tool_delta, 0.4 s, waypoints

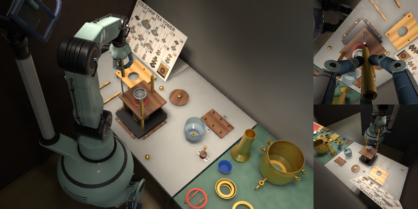R -149 1146 980, 0 100 1, 55 -1 84, 10, tips 0 -12 146, 12 7 146, -11 7 146. Base. Camera 2256, 0 83 56, 100 -1 0

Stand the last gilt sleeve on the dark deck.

R508495506500500500490t500517490i475486482m522490487 B500500500
